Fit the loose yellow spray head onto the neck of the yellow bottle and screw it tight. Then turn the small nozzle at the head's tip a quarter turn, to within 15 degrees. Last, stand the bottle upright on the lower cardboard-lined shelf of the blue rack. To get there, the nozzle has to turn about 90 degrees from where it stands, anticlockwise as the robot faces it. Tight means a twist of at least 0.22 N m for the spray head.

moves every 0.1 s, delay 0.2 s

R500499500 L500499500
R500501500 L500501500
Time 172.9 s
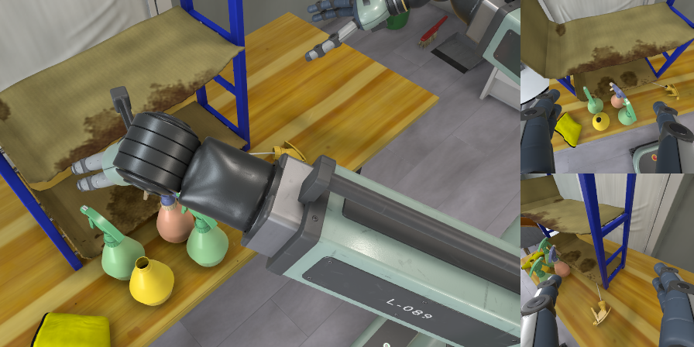C552 R521630445414550510513503599126t500425646i512574647m488574647e587602418 L450616353465573558590509543126t500575645i512426647m488426647e494580311

R500506500e500507500 L500506500e500507500
R500514500e500515500 L500514500e500515500
R500522500e500523500 L500522500e500523500
R500528500e500528500 L500528500e500528500
R500531500e500530500 L500531500e501530500
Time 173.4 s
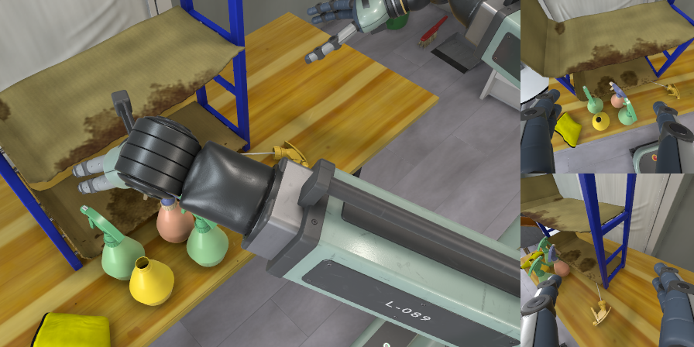C552 R521633445414550510513503599126t500425646i512574647m488574647e587606418 L450619353465573558590509543126t500575645i512426647m488426647e494584311

R500530501e500529500 L500529500e501529500
R500529501e500529500 L500528500e500528500
R500525501e500526500 L500525500e500526500
R501525500e500526500 L500526500e500526500
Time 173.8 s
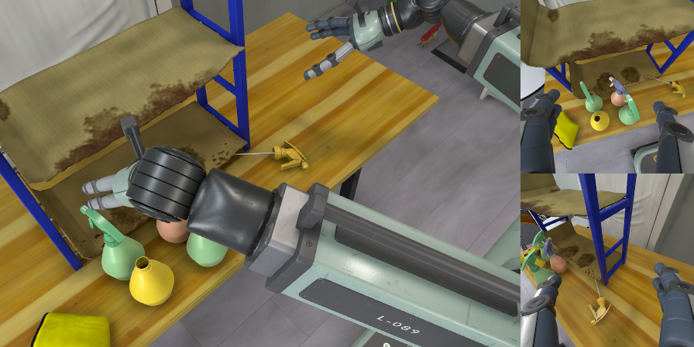C552 R521642445414550510513503599126t500425646i512574647m488574647e587614418 L450628353465573558590509543126t500575645i512426647m488426647e494592311

R501523500e500524500 L500524501e500524500
R500522500e500522500 L500522501e500523500
R500522500e500523500 L500522501e500523500
R500525500e500526500 L500525500e500526500
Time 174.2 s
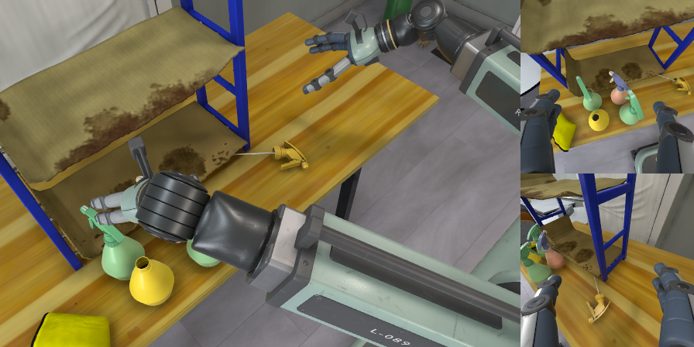C552 R521652445414550510513503599126t500425646i512574647m488574647e587625418 L450639353465573558590509543126t500575645i512426647m488426647e494603311

R500526500e500527500 L500526500e500527500
R500524500e500526500 L500524500e500525500
R500518500e500520500 L500518500e500520500
R500510500 L500510500
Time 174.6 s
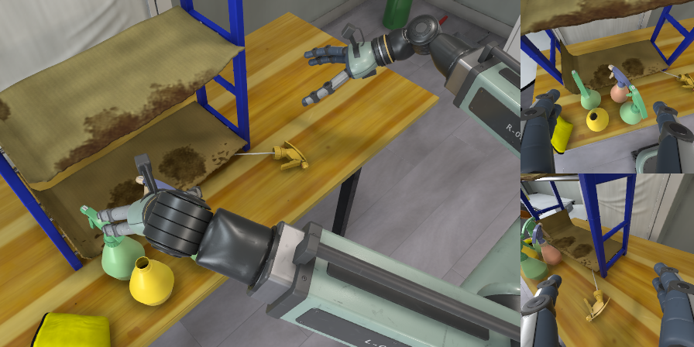C552 R521660445414550510513503599126t500425646i512574647m488574647e587632418 L450646353465573558590509543126t500575645i512426647m488426647e494610311

hold
hold
hold
hold
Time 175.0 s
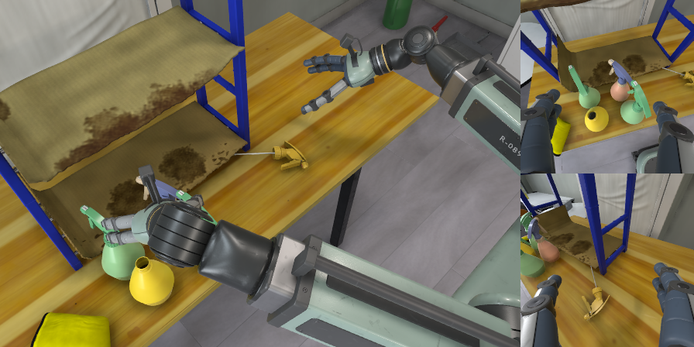C552 R521665445414550510513503599126t500425646i512574647m488574647e587637418 L450651353465573558590509543126t500575645i512426647m488426647e494615311

hold
R500500500512493499500t500509500i500491500m500491500 L499503499501501500500t500491500i500510500m500510500
R500500500526485498500t500512500i500488500m500488500 L497508497502501500500t500488500i500512500m500512500
R500500500541476496500t500511500i500489500m500489500 L494516493504503500500t500489500i500511500m500511500
R500500500550471495500t500509499i500490499m500490499 L491523490506504500500t500498500i500501500m500501500
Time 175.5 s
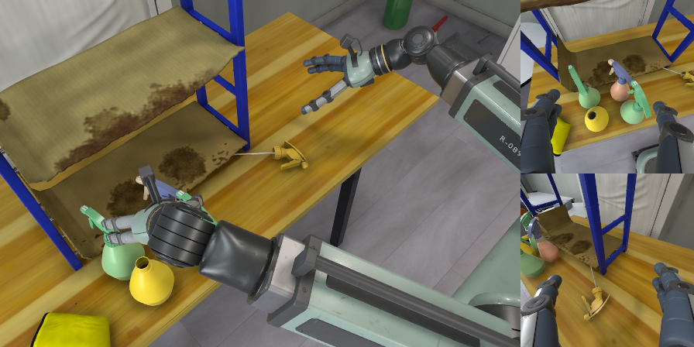C552 R521665445414550510512500599126t500427646i512572647m488572647e587637418 L450651353465573559590509543126t500573646i512428647m488428647e494615311

R500500500555468495500t500507500i500489500m500489500 L489531487508505500500t500490502i500507502m500507502
R500500500557467495500t500506500i500489500m500489500 L489536485510505500500t500500499i500502500m500502500
R500500501557467495500t500506500i500488500m500488500 L491539483511505501500t500499499
R500499501558467495500t500507500i500489500m500489500 L493540482511505501500t500500499i500500499m500500499
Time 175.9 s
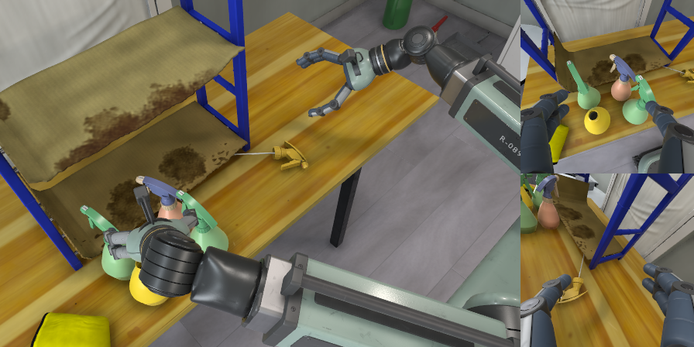C552 R521665445414550510476443578097t500441646i512555647m488555647e587637418 L447660349468568566592505539105t500561647i512439648m488439648e489626304

R500499500558467495500t500507500i500489500m500489500 L494540481511504502500t500486502i500509501m500509501
R500499500558467495500t500508500i500488500m500488500 L496540481511503502500t500496501i500502500m500502500
R500500500557467495500t500508500i500488500m500488500 L497540481511502503500t500502499i500498499m500498499
R500500500557467495500t500509500i500488500m500488500 L498540481511502503500i500495499m500495499
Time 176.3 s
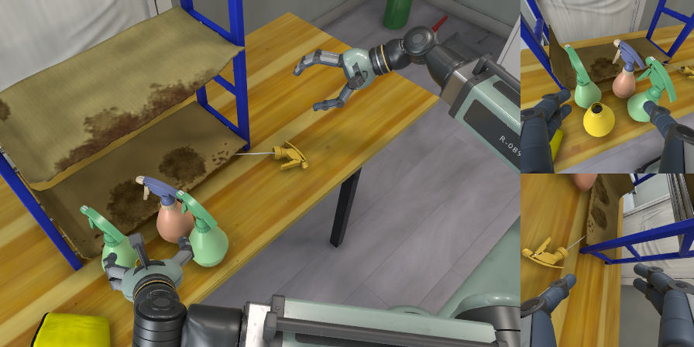C552 R521665445414550510451413512076t500449646i512542647m488542647e587637418 L444673344471558576594502534094t500555647i512444648m488444648e486641294

R501500500557467495500t500509500i500495500m500495500 L499540481511502503500
R501499500557467495500t500509500i500495500m500495500 L500540482511501504500
R500499501551471495500t500512500 L501537483511500504500t500501500
R500500501543475496500t500502499i500497499m500497499 L502533485510500504500
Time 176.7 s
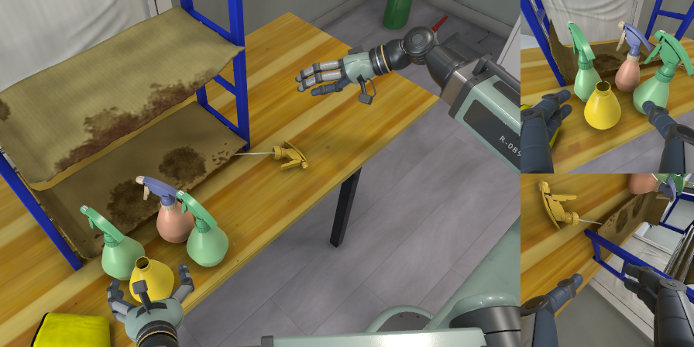C552 R521665445414550510455435438055t500459646i512531647m488531647e587637418 L443687337472546584595500532103t500560645i512440647m488440647e485658286

R498503500528483495500t500510498i500490498m500490498 L502525489507500502500
R497506499515489494500t500503499i500498499m500498499 L501517493504500501500
R493512497506492490500t500512498i500493499m500493499 L501509497502500501500
R491517497504491486500t500501501i500504501m500504501
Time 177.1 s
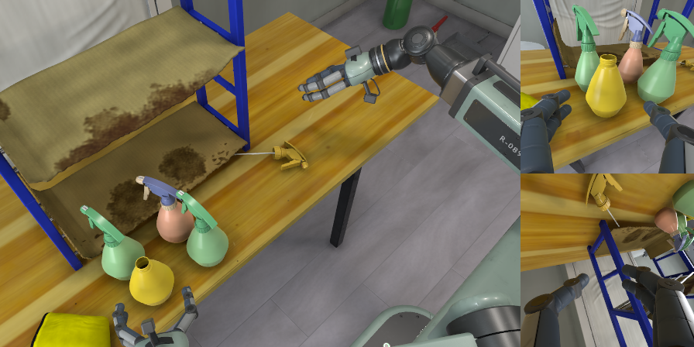C552 R521666445415551510474475407040t500468645i512525646m488525646e586637419 L443698333470535589595500532104t500561645i512440647m488440647e486670281

R488521496503490482500
R487523495504489481500 L500499500
R487523495504489481500
R487523494504489481500
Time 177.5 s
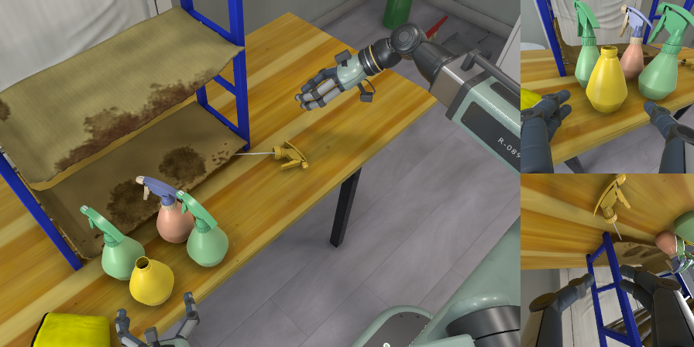C552 R518672444424564504481483403038t500471645i512527646m488527646e578635422 L444700332470534589595500532104t500561645i512440647m488440647e486671280

R487522494504489480500
R487521494504489480500
R487521494504489480500
R488520493504489480500
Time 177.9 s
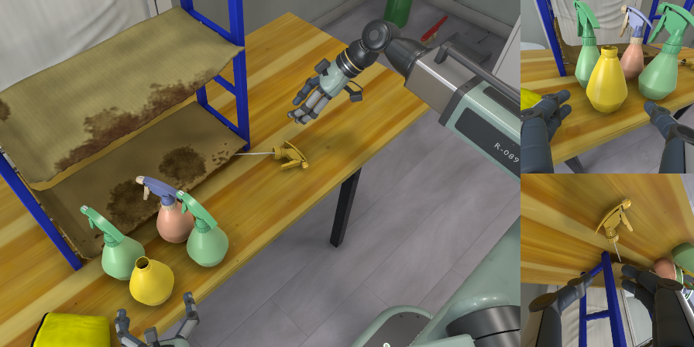C552 R514681442440580497491490401040t500471646i512528647m488528647e565634425 L444700332470534589595500532104t500561645i512440647m488440647e486671280

R488520493504489480500
R488519493504490480500
R488519493504490481500
R489518493504490482500
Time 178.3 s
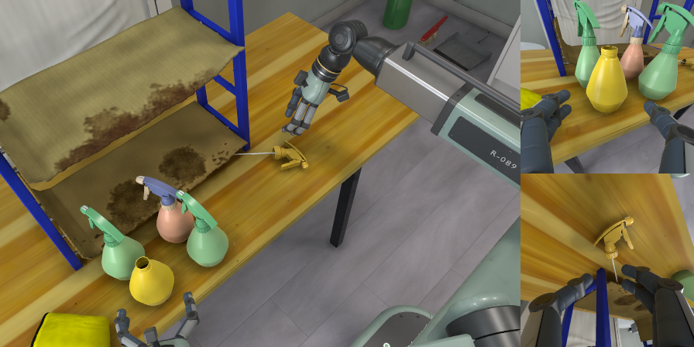C552 R511687440459591495501495400040t500471646i512528647m488528647e553634425 L443700332470534589595500532104t500561645i512440647m488440647e486671280

R492515494503492485500
R494510496502494489500
R497505498
R499502499500498497500
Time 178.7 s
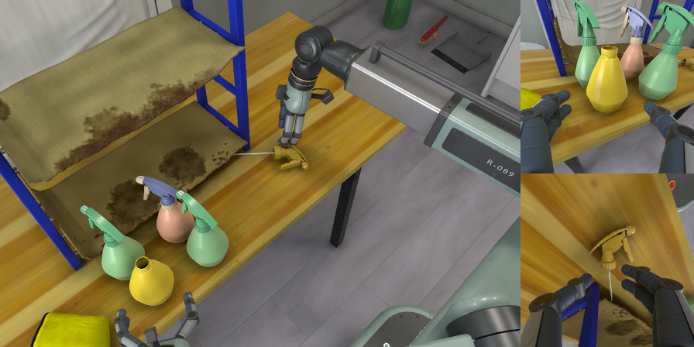C552 R507694437482598495513497401040t500471646i512528647m488528647e536636425 L443700332470534589595500532104t500561645i512440647m488440647e486671280

hold
hold
R500499500
hold
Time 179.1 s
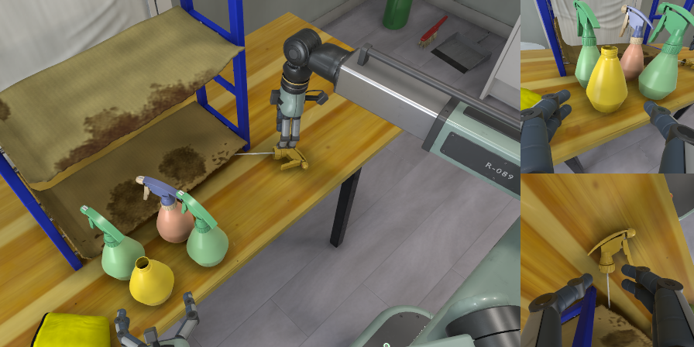C552 R506695437486599495515497401040t500471646i512528647m488528647e535636425 L443700332470534589595500532104t500561645i512440647m488440647e486671280

hold
hold
L500498501
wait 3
R500502500 L499502504
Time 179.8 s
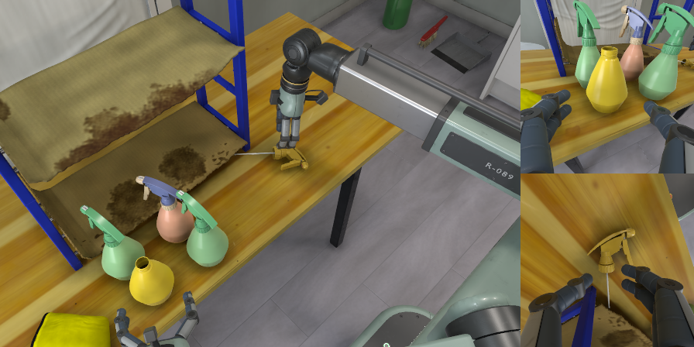C552 R506695437486599495515497401040t500471646i512528647m488528647e535636425 L443699332470534589595500532104t500561645i512440647m488440647e486671280

R499507500 L498505509
R497514500 L495509517
R496519500 L492512522
R496521500 L491512526
R497521500 L491510525
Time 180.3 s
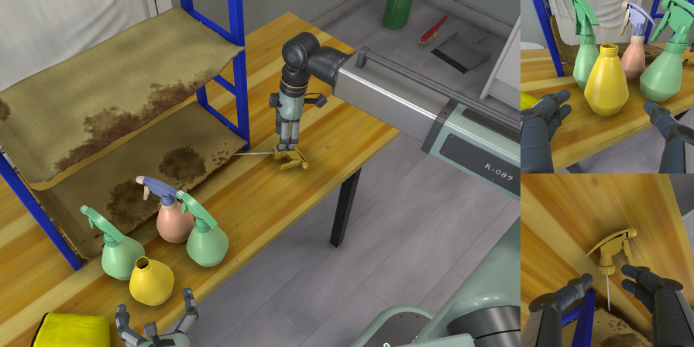C552 R506699437486599495515497401040t500471646i512528647m488528647e534640425 L442702337470534589595500532104t500561645i512440647m488440647e484673284

R497520499 L492507524
R497518499 L493506522
R498514499 L494504517
R499510500 L496503512
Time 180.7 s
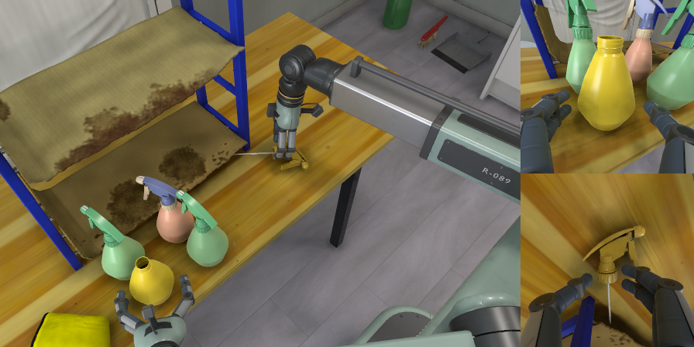C552 R504706437486599495515497401040t500471646i512528647m488528647e533644425 L440705344470534589595500532104t500561645i512440647m488440647e482676289

L498501506
hold
hold
L500499501
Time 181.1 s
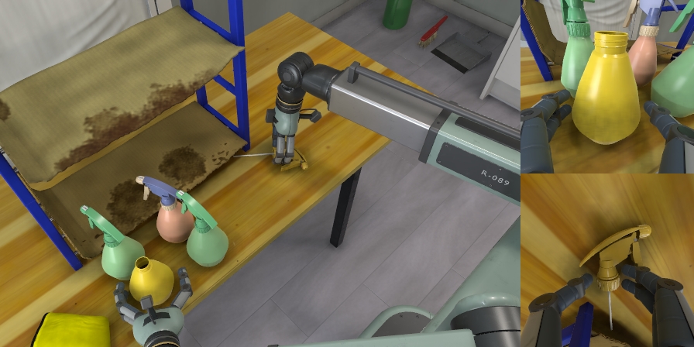C552 R504709436486599495515497401040t500471646i512528647m488528647e532648424 L438706348470534589595500532104t500561645i512440647m488440647e480677293

hold
Rt500505500i500495500m500495500 Lt500494500i500504500m500504500
hold
Rt500505500i500495500m500495500 Li500504500m500504500
Rt500505500i500495500m500495500 Li500504500m500504500
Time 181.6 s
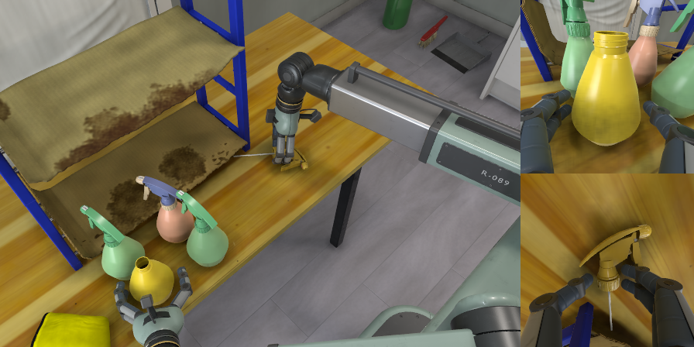C552 R504709436486599495515497401037t500473646i512526647m488526647e532648424 L438706348470534589595500532100t500559645i512442647m488442647e480677293

Rt500505500i500495500m500495500 Lt500499500i500504500m500504500
Rt500501500i500495500m500499500 Lt500498500i500504500m500504500
Rt500499500i500495500 Lt500497500i500505500m500505500
Rt500504499i500499499m500497499 Lt500497500i500505500m500505500
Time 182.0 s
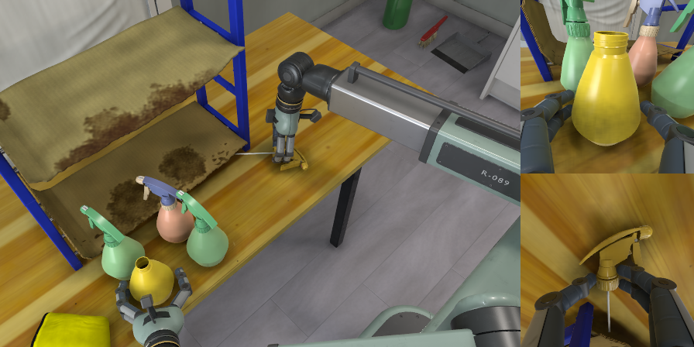C552 R504709436486599495515497401028t500477646i512521647m488523647e532648424 L438706348470534589595500532092t500555645i512446647m488446647e480677293

Rt500509497i500497498m500494498 Lt500497500i500505500m500505500
Rt500511497i500496498m500493498 Lt500497500i500505500m500505500
Lt500497500i500505500m500505500
Rm500493498 Lt500497500i500505500m500505500
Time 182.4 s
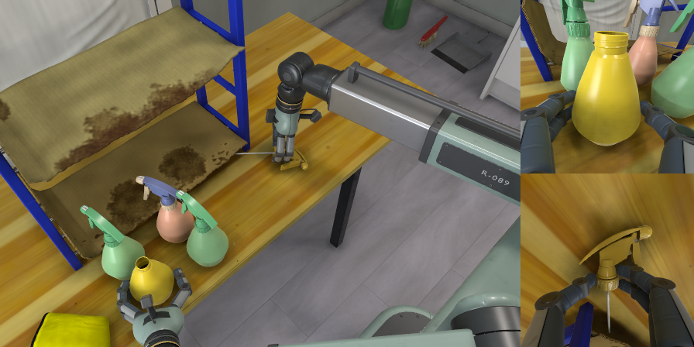C552 R504709436486599495515497401026t500478645i512520646m488522647e532648424 L438706348470534589595500532082t500552645i512452647m488452647e480677293

Ri500494498 Lt500501500i500499500m500505500
Lt500498500i500501500m500501500
Lt500493500i500505500m500503500
Lt500487500i500508500m500506500
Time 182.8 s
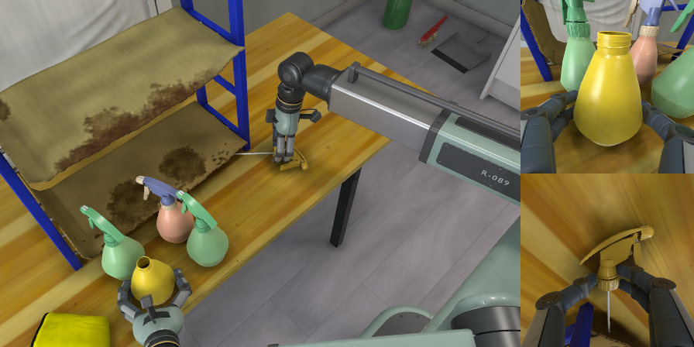C552 R504709436486599495515497401026t500478645i512520646m488522647e532648424 L438706348470534589595500532081t500552645i512453647m488455647e480677293

Lt500487500i500509500m500508500
Lt500487500i500511500m500510500
Lm500511499
Lm500510499
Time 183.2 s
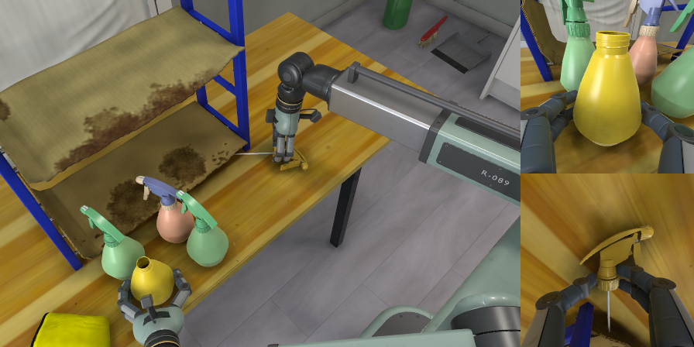C552 R504709436486599495515497401026t500478645i512520646m488522647e532648424 L438706348470534589595500532077t500549645i512454647m488455647e480677293

Li500510499
hold
hold
hold
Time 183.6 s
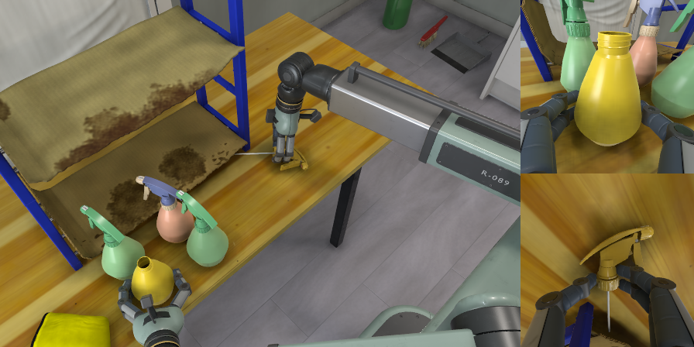C552 R504709436486599495515497401026t500478645i512520646m488522647e532648424 L438706348470534589595500532075t500549646i512456647m488457647e480677293

hold
hold
hold
R502499498 L501497499
R504498496 L501494499
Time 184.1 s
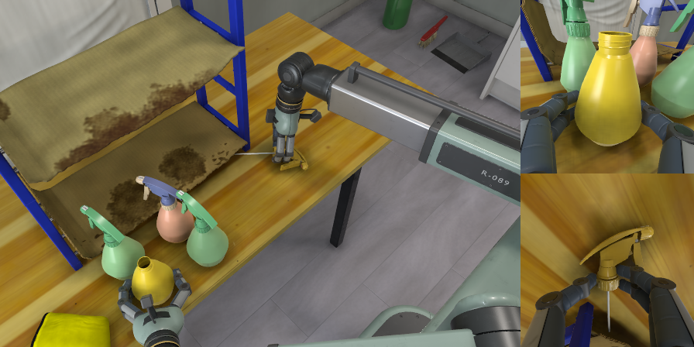C552 R504709436486599495515497401026t500478645i512520646m488522647e532648424 L438706348470534589595500532075t500549646i512456647m488457646e480677293

R508497492 L502489497
R512496489 L502484495
R513492487 L503480491
R513487487 L504478489
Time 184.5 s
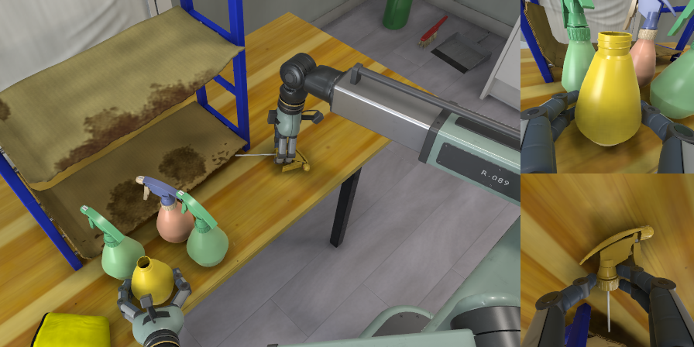C552 R506709434486599495515497401026t500478645i512520646m488522647e535647422 L439704348470534589595500532075t500549646i512456647m488457646e481675292

R511480489 L504481489
R509474492 L504486492
R507471493 L502492496
R505471495
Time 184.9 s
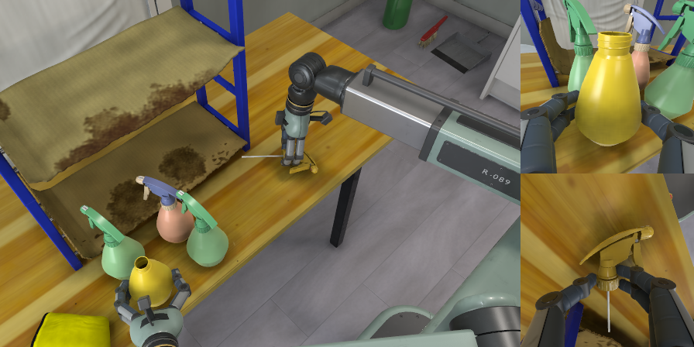C552 R510703430486599495515497401026t500478645i512520646m488522647e539643418 L440698344470534589595500532075t500549646i512456647m488457646e482670290

R504477496
R503483497
R502491498
hold
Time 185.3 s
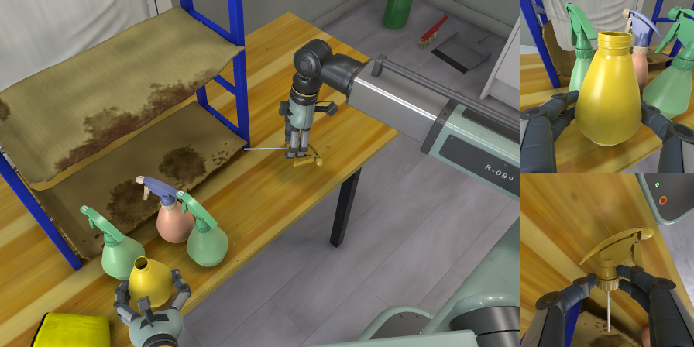C552 R511695429486599495515497401026t500478645i512520646m488522647e540637417 L440697344470534589595500532075t500549646i512456647m488457646e482669289

hold
hold
R503492504499502501500 L501491501
R505484508497505501500 L503480503501501500500
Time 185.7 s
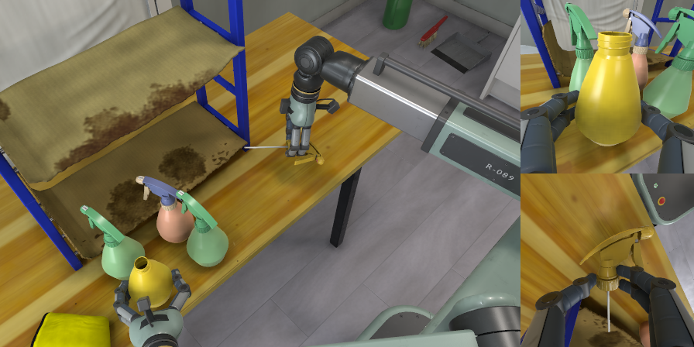C552 R511694428486599495515497401026t500478645i512520646m488522647e540635416 L440697344470534589595500532075t500549646i512456647m488457646e482669289

R510470514494510502500 L505463507501503500500
R513460518491513502500 L507449511501505500500
R516453520489516502500 L510440516501506500500
R517453519488517502500 L513438520501506500500
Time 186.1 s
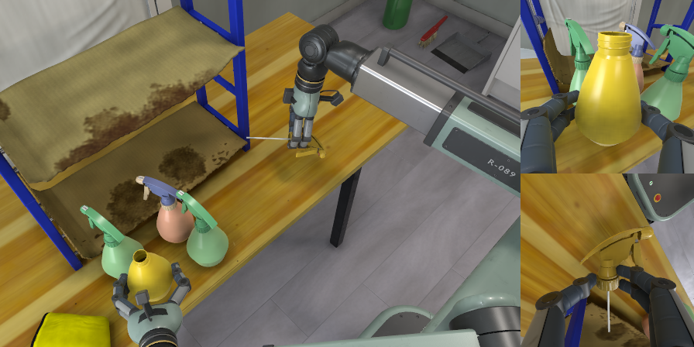C552 R514685432483598491506492401026t500478645i512520646m488522647e543629421 L441687345473533590596500529075t500549646i512456647m488457646e482662290

R515457516487518502500 L517441525501506500500
R513461512486517502500 L519446530501506500500
R511466508486517502500 L522454536501507500500
R509471506485516502500 L523462541501508500500
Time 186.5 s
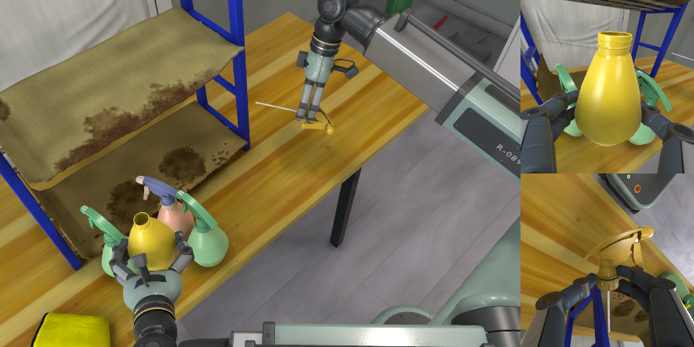C552 R519672436478596482489479403026t500478645i512520646m488522647e549620429 L446669352478533592597499523075t500549646i512456647m488457646e483650293

R507475504485516502500 L525472546501508500500
R505479502484516501500 L526480551501508501500
R503483500483516500500 L526490554501507501500
R501487498483516500500 L526497555501507501500
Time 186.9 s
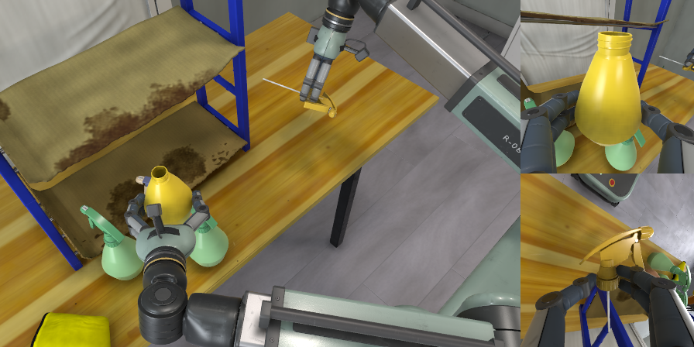C552 R522661438470590469469460414026t500478645i512520646m488522647e556612438 L455656368488533594599499513075t500549646i512456647m488457646e487638306

R498490497482515500500 L527505554501507500500
R497493496482515500500 L528511554501506500500
R496495496482514499500 L529517553501506501500
R495497496483514499500 L530521552501506501500
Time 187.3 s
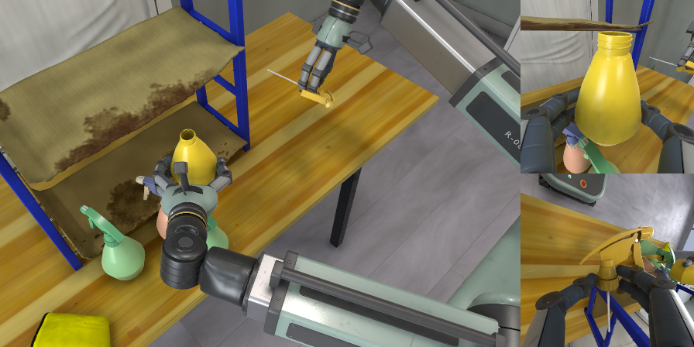C552 R521657437464583459456445429026t500478645i512520646m488522647e558612442 L464656385494532595600500506075t500549646i512456647m488457646e490638316

R494498496483513499500 L531525549501505501500
R494498496483513499500 L532528547501505500500
R495499496483513498500 L533530544500504500500
R495500496483513498500 L534531542500504500500
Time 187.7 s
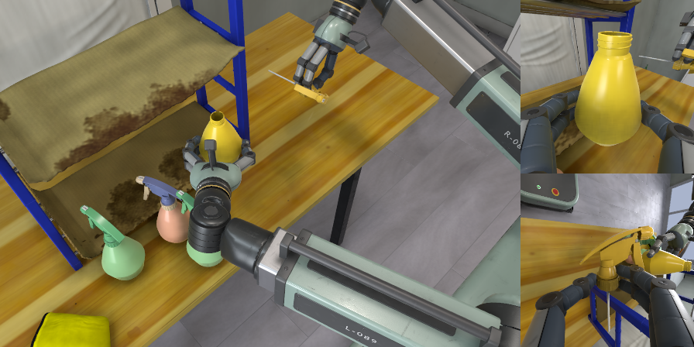C552 R519656435455573448445432452026t500478645i512520646m488522647e561617447 L476665404501531595600501499075t500549646i512456647m488457646e497646333

R494500496483513498500 L535532540500504500500
R494499497483512498500 L536534538499504500500
R495499498482512497500 L537535537499503500500
R495499499482512497500 L537535537499503500500
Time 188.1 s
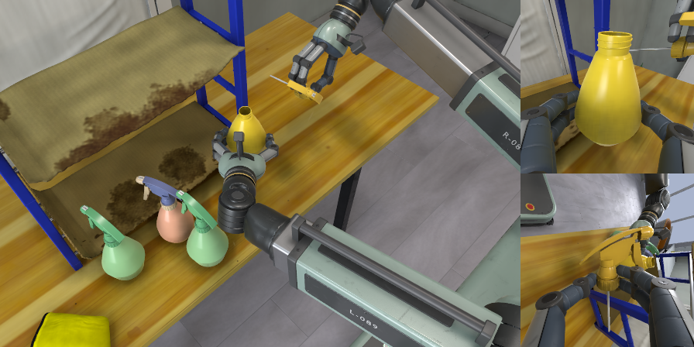C552 R517656434449564442438426473026t500478645i512520646m488522647e562621449 L487675417505530595600501495075t500549646i512456647m488457646e503653341

R496499499482512497500 L537534538499503499500
R496498499482512497500 L536534538499503499500
R497498501482512497500 L536533540
R498497502482512497500 L535532541499502500500
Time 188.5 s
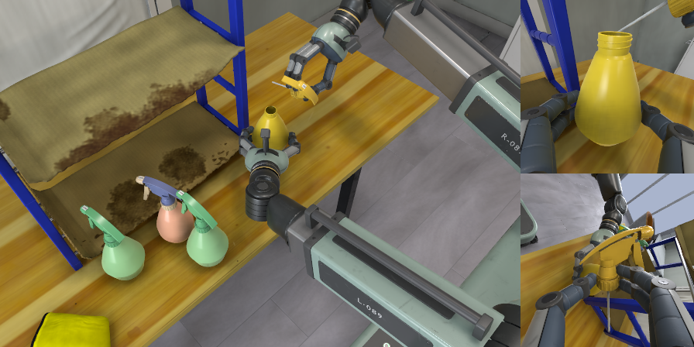C552 R515656434442552437434425498026t500478645i512520646m488522647e564626451 L500688429508532595600500491075t500549646i512456647m488457646e511662352

R499497503482512497500 L534530542498502500500
R499496504482512497500 L531528540498503500500
R500495505482512497500 L525522533
R501495506482511497500 L517515523
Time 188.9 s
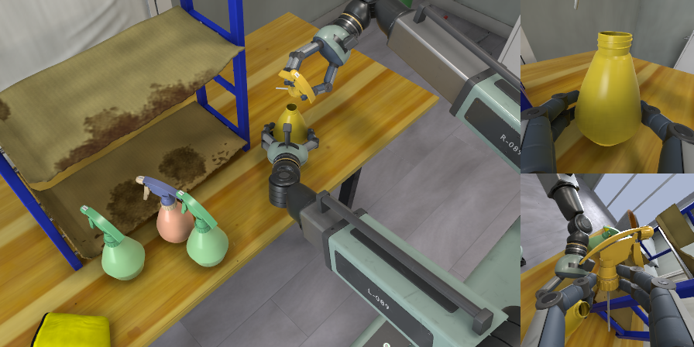C552 R514655434434541436433430524026t500478645i512520646m488522647e567632452 L513699443511533594599500489075t500549646i512456647m488457646e518671364

R502494507482511497500 L509508512
R502494508482511497500i500495499m500492498
R503494509482511496500 L501500501
R504494511481512496500
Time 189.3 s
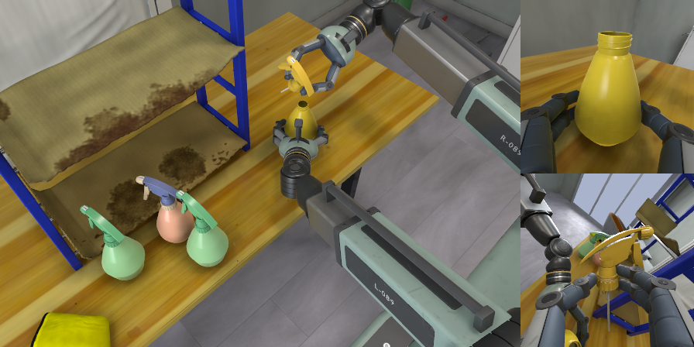C552 R515653437426528439436441550026t500478645i512520646m488522647e572637453 L519705451512534593599500487075t500549646i512456647m488457646e523676373

R506494512481512496500
R506495514480512497500
R507496514480512497500
R507497515480512497500
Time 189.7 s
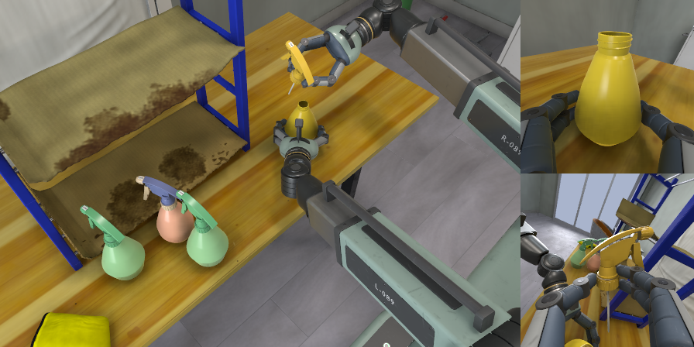C552 R516651441419517444443457570026t500478645i512520646m488522647e577641453 L519705451512534593599500487075t500549646i512456647m488457646e523676373

R508498515481511497500
R507499515481511497500
R507502515481510497500
R506504514482510497500
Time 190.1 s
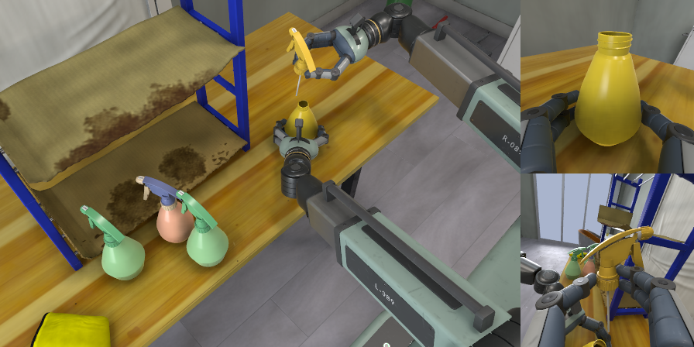C552 R519650447412508453452478585026t500478645i512520646m488522647e583645453 L519705451512534593599500487075t500549646i512456647m488457646e523676373

R505504511486508497500
R503503508490505498500
R502501505495503499500
hold
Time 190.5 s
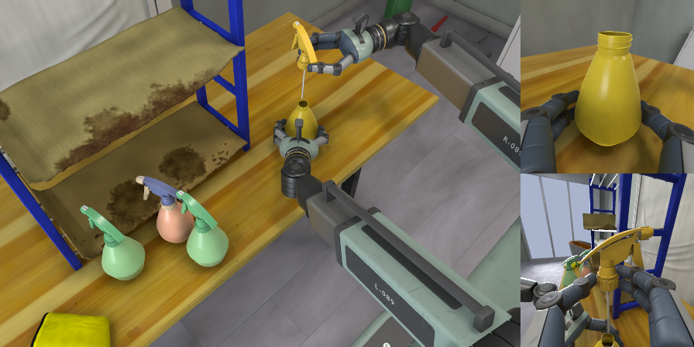C552 R520651451408503460460494592026t500478645i512520646m488522647e586648452 L519705451512534593599500487075t500549646i512456647m488457646e523676373

hold
R500499499
hold
hold
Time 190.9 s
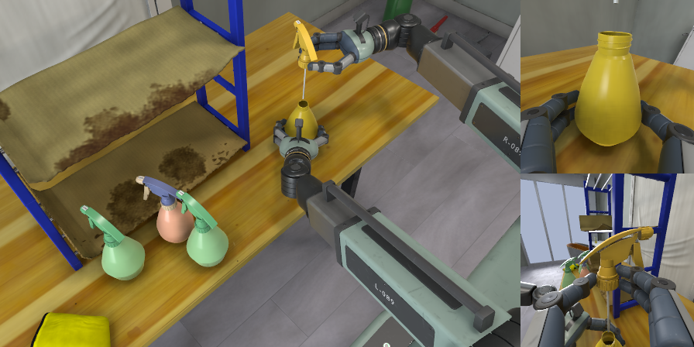C552 R521652452407502462462497592026t500478645i512520646m488522647e587649452 L519705451512534593599500487075t500549646i512456647m488457646e523676373

hold
R500499499 L500498499
hold
hold
